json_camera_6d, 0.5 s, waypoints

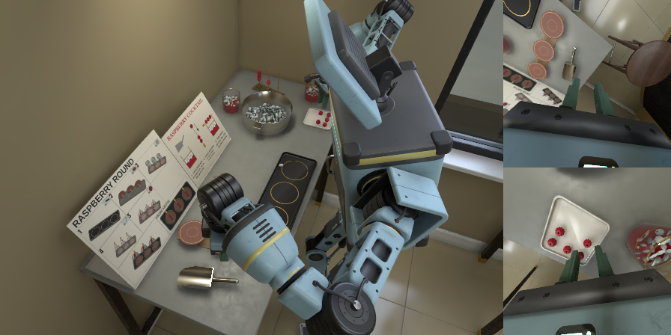R 317 -289 1684, -2 68 73, -36 -68 64, 29. L -64 196 889, -1 67 74, -1 74 -67, 27. Base. Camera 1970, 1 -68 -74
{"right": {"position": [0.317, -0.289, 1.684], "rotation": [-0.935, 0.249, -0.254, -0.355, -0.685, 0.636], "gripper": 0.029}, "left": {"position": [-0.064, 0.196, 0.889], "rotation": [1.000, 0.015, 0.003, -0.009, 0.739, -0.674], "gripper": 0.027}, "base": [0.000, 0.000, 0.000]}

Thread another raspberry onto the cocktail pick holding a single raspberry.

{"right": {"position": [0.316, -0.258, 1.718], "rotation": [-0.934, 0.250, -0.254, -0.356, -0.684, 0.636], "gripper": 0.029}, "left": {"position": [-0.064, 0.195, 0.889], "rotation": [1.000, 0.015, 0.003, -0.009, 0.739, -0.674], "gripper": 0.027}, "base": [0.000, 0.000, 0.000]}
